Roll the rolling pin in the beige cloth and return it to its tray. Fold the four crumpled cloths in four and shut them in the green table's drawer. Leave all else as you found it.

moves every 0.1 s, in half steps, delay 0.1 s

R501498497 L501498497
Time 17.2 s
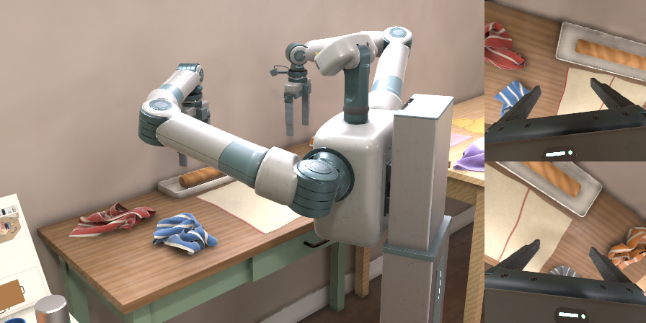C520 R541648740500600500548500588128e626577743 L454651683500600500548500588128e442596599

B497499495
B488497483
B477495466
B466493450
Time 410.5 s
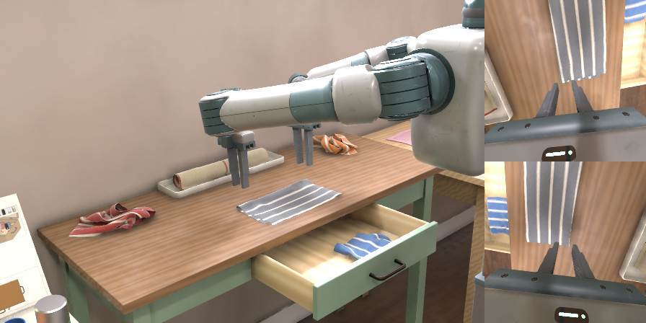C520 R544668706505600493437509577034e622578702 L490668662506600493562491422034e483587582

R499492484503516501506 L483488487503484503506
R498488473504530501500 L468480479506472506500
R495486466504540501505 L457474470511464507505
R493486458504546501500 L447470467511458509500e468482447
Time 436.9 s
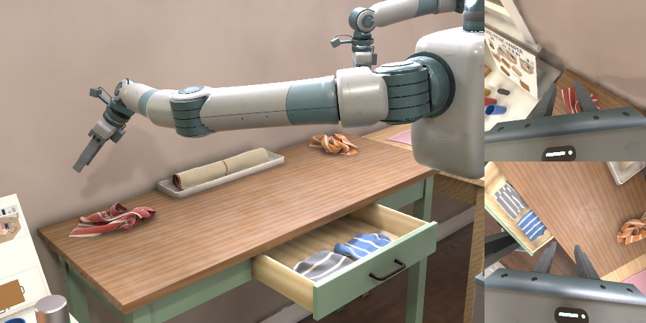C520 R587618699500600500510500599047e671535708 L377636632437577511517500599045e470578554

R504568499e493566504 L502568499e504566513
R504566499e493566504 L502566499e504566513
R504562499e494562502 L504560499e504562511
R501556497e494560502 L504552499e504560511
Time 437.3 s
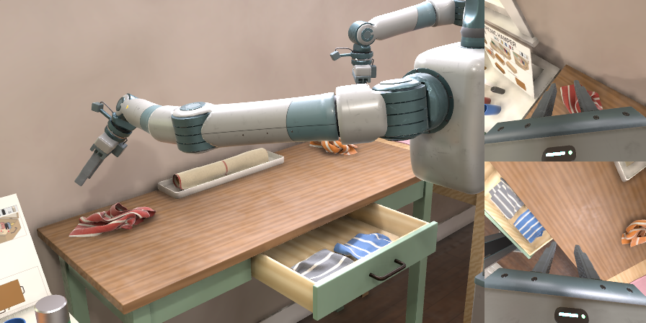C520 R588629699500600500510500599047e671545708 L377647632437577511517500598045e470587555

R501554497e494558500 L503552497e504558511
R501554497e494560500 L503552497e504558511
R502556499e494562500 L503556497e504560511
R502556499e494562502 L502554499e504560511
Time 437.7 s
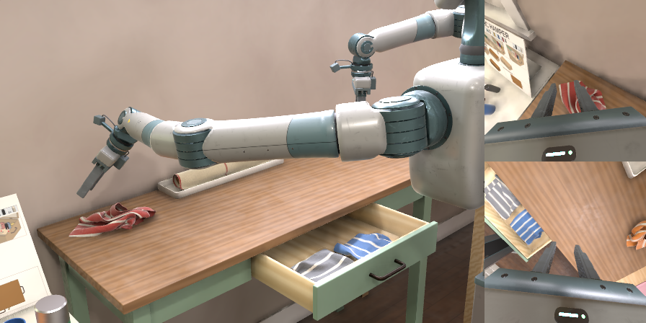C520 R587638699500600500510500599047e671554708 L377656632437577511517500599045e470596555

R502556499e494560502 L504554499e504560511
R502552499e494556502 L504550499e504556511
R504548499e494552500 L504548499e504554511
R504544499e496552499 L501544497e504552511
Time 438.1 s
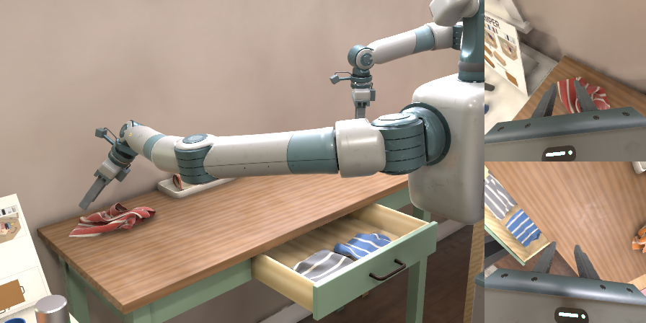C520 R587647699500600500510500599047e671563708 L377665632437577511517500599045e470605555

R501538497e496548499 L501536497e501548510
R501526497e496536499 L502522499e501534510
hold
hold
